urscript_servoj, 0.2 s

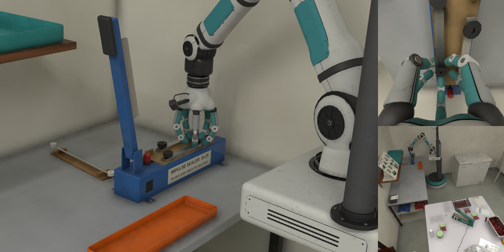R joints 14 28 106 0 45 38, 562 -127 900, 0 -1 -100, 62 -78 0, 36, tips 0 -26 147, 25 -8 147, 15 21 147, -15 21 147, -25 -8 147. Torso joints 650. Base. Camera -454 1107 1498, 61 -72 -33, -75 -66 5
servoj([0.2464, 0.4936, 1.8573, -0.0075, 0.7912, 0.6597])
rq_move(197)
set_thumb([0.000, -0.026, 0.147])
set_index([0.025, -0.008, 0.147])
set_middle([0.015, 0.021, 0.147])
set_ring([-0.015, 0.021, 0.147])
set_little([-0.025, -0.008, 0.147])
set_torso([0.650])
set_base([0.000, 0.000, 0.0000])

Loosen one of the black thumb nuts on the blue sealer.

servoj([0.2479, 0.4950, 1.8545, -0.0060, 0.7960, 1.1196])
rq_move(200)
set_thumb([0.000, -0.025, 0.147])
set_index([0.023, -0.007, 0.147])
set_middle([0.014, 0.019, 0.147])
set_ring([-0.014, 0.020, 0.147])
set_little([-0.023, -0.007, 0.147])
